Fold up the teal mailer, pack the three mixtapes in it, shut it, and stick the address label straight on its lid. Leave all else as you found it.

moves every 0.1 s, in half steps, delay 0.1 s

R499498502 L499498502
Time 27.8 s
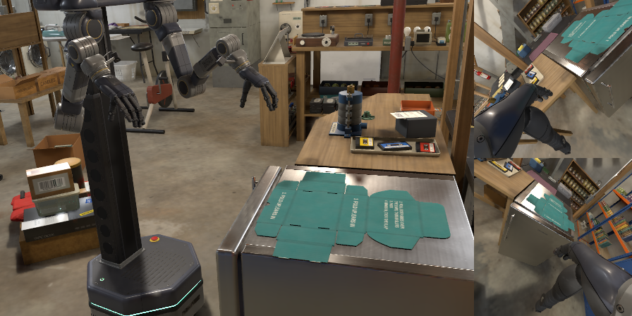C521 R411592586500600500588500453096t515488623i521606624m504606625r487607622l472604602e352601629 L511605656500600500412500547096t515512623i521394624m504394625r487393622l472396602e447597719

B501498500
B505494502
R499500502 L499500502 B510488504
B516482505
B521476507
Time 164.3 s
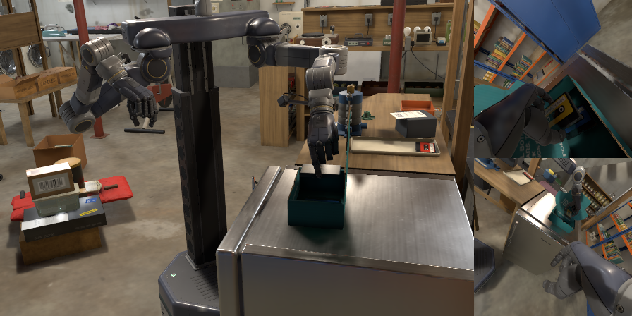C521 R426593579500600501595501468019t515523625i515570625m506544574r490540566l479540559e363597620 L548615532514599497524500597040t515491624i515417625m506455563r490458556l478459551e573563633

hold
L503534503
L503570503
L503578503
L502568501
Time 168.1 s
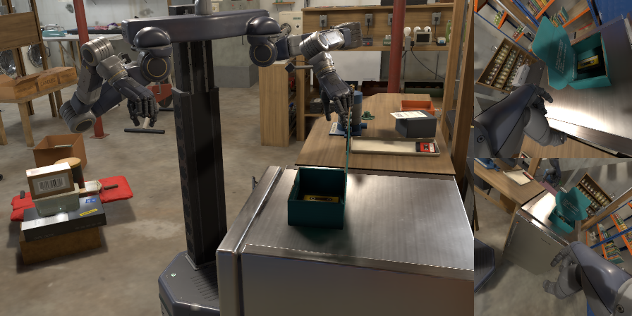C521 R426593579500600501595501468019t515523625i515570625m506544574r490540566l479540559e363597621 L570600589513599505461500592046t515495624i515412625m506457574r490460566l478461560e594550679

L586518557502472501500
L588524554502472501500
L591530551501472498500e496516549
L590532548501472498500e496516544
L589532546500472500500e495516537
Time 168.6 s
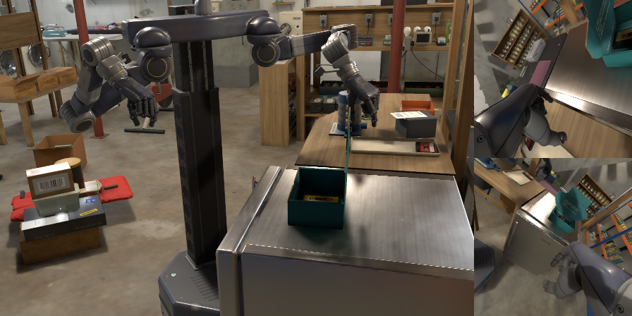C521 R426593579500600501595501468019t515523625i515570625m506544574r490540566l479540559e363597621 L595606604510599509438500578046t515495624i515412625m506457574r490460566l478461560e595554697

L590534544500472500500e495518531
L592534545501472498500e496518524
L589534546501474498500e496520524
L589534546498472499500e496524518
L589534546498472499500e498520510
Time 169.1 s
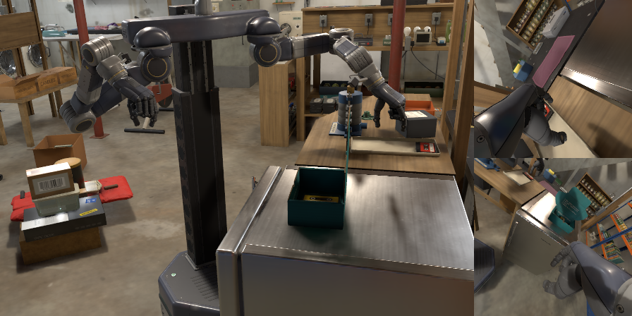C521 R426593579500600501595501468019t515523625i515570625m506544574r490540566l479540559e363597621 L620616617508599512419499559046t515495624i515412625m506457574r490460566l478461560e593559706

L591534546501472498500e498516504
L590534544501472498500e501518498
L590534544500472500500e501520492
L568526534500478500500
L530510517
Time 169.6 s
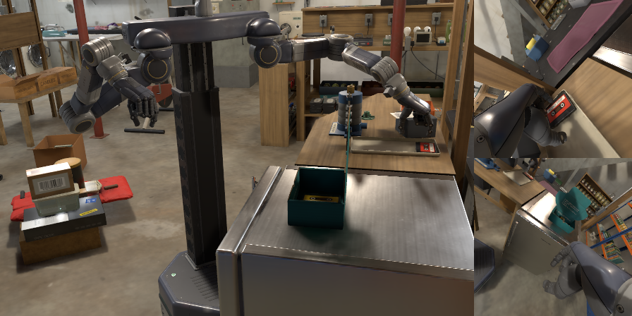C521 R426593579500600501595501468019t515523625i515570625m506544574r490540566l479540559e363597620 L645626629504599513406499535046t515495624i515412625m506457574r490460566l478461560e593565706

hold
hold
hold
hold
hold
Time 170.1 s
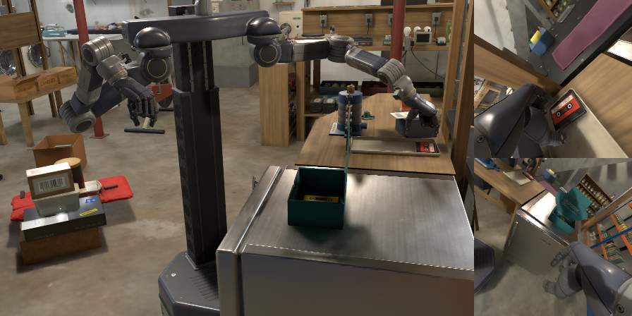C521 R426593579500600501595501468019t515523625i515570625m506544574r490540566l479540559e363597620 L649628631504599513405500531046t515495624i515412625m506457574r490460566l478461560e593565706

L498498499
L496498498
hold
hold
hold
L499524502
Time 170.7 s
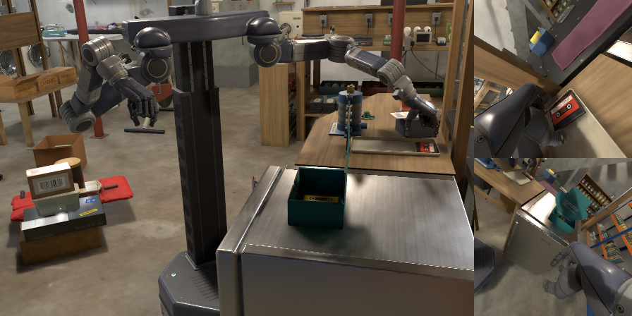C521 R426593579500600501595501468019t515523625i515570625m506544574r490540566l479540559e363597620 L649628631504599513405500531046t515495624i515412625m506457574r490460566l478461560e593565706

L499546502
L499548502
L499538502e498518495
L494520504e498508499
L485512509i501499500e499500506
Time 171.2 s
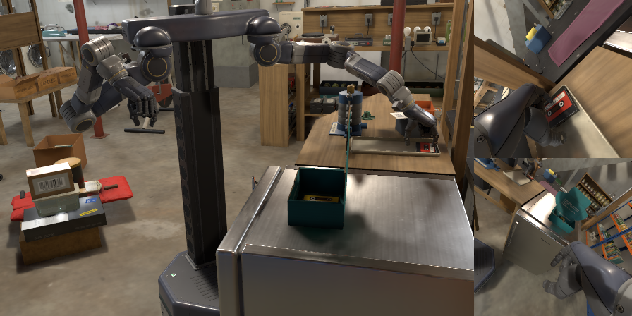C521 R426593579500600501595501468019t515523625i515570625m506544574r490540566l479540559e363596621 L649637630505599513405500532046t515495624i514412625m506457574r490460566l478461560e593571705

L485510509
L485508509
L484508511i502506501
L482508512i502508501
L482508512i502509502
